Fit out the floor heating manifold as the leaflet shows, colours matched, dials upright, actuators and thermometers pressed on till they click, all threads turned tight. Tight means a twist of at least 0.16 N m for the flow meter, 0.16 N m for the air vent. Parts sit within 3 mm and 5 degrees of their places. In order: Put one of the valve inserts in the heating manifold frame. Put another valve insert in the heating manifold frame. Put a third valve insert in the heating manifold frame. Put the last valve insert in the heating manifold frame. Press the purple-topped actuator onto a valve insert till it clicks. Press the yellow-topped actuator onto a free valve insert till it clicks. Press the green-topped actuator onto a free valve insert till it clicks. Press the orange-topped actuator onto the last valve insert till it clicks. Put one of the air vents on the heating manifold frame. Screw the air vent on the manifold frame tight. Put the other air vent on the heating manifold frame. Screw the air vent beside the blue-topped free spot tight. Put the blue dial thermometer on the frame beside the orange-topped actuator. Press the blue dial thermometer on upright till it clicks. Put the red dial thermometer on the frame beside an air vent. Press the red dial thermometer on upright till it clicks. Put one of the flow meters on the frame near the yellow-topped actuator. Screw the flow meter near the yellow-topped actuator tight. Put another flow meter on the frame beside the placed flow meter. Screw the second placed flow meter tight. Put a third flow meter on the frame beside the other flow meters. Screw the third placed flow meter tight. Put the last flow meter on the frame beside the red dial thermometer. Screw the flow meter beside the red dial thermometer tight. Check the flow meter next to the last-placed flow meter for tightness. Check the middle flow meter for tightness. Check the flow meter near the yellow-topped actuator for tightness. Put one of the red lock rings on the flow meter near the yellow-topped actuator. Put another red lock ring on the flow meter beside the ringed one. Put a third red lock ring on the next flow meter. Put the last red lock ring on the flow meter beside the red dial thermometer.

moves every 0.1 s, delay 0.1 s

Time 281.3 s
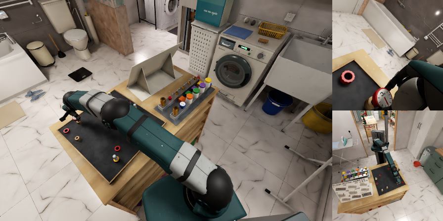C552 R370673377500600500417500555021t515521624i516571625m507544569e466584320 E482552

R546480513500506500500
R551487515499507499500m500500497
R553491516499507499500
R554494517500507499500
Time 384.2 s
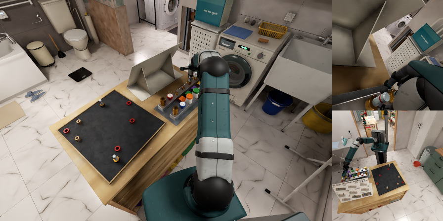C552 R539668457500600500506500600006t506531623i526560625m506545569e536574350 E482552

Rt507513498i495487496
Rt512515497i493484494
Rt513509498i494488496
Rt513509498
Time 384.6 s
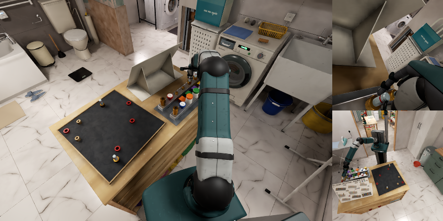C552 R539668457500600500506500600000t507538624i526554625m506545569e536574350 E482552

Rt512510497i495488495
Rt512512496i495487494
Rt512513495i496486493
Rt512515494i496486493
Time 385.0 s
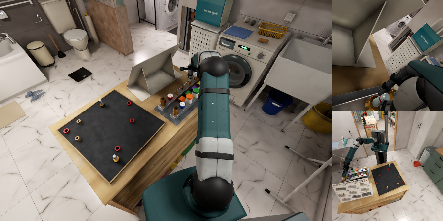C552 R539668457500600500506500600001t509535624i522556626m506545569e536574350 E482552

hold
Rt510517493i498484493
hold
Rt502499499i498501499
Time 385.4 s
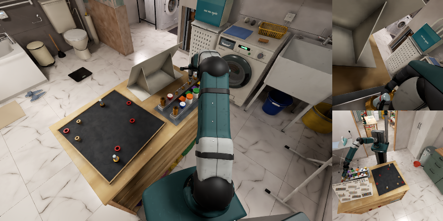C552 R539668457500600500506500600003t515534624i517559625m506545569e536574350 E482552

Rt501496500i498504500
Rt501495500i499504500
Rt497496500i502502500
Rt492499500i508500500
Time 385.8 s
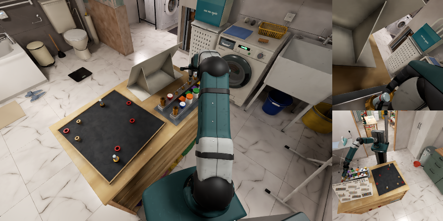C552 R539668457500600500506500600008t517530624i515562625m506545569e536574350 E482552

Rt487503500i511497500
Rt488506500i511495500
R500500500t495508500i505493499
Rt504511498i498489497
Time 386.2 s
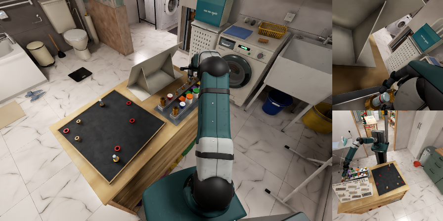C552 R539668457500600500506500600003t504534624i528558625m506545569e536574350 E482552

Rt511515497i493484495
Rt514510498i494487496
hold
Rt513510497
